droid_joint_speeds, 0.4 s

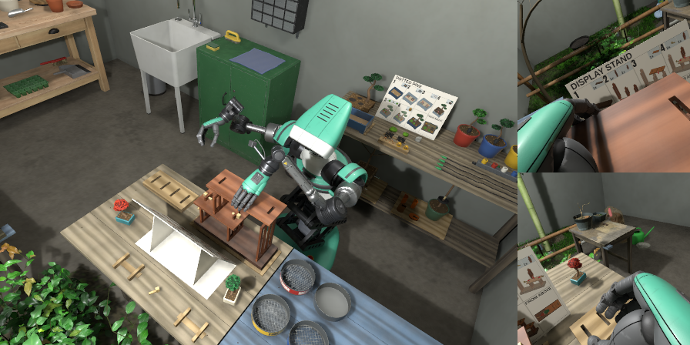R joints 84 65 -18 117 64 -98 90, 552 -303 1118, 49 48 -73, 71 -70 2, 29, tips 15 25 124, 21 69 125, 4 69 126, -12 70 122, -28 72 109. L joints 122 21 -56 77 64 -106 65, 613 63 1139, 4 -24 -97, -97 -24 2, 96, tips 15 19 119, 21 -112 120, 4 -111 122, -12 -111 119, -33 -110 98. Torso joints 121. Base. Camera 1185 727 2112, -50 -52 -69, -78 63 9

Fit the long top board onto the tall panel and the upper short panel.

[0.01, -0.01, -0.01, 0.00, 0.00, 0.00, 0.00, 0.69, 0.000, 0.000, 0.000, 0.000, 0.000, 0.000, 0.000, 0.000, 0.000, 0.000, 0.000, 0.000, 0.000, 0.000, 0.000, -0.02, 0.02, 0.00, 0.04, -0.01, 0.01, 0.02, 0.00, 0.000, 0.000, 0.000, 0.000, 0.000, 0.000, 0.000, 0.000, 0.000, 0.000, 0.000, 0.000, 0.000, 0.000, 0.000, 0.000, 0.000, 0.000, 0.000]
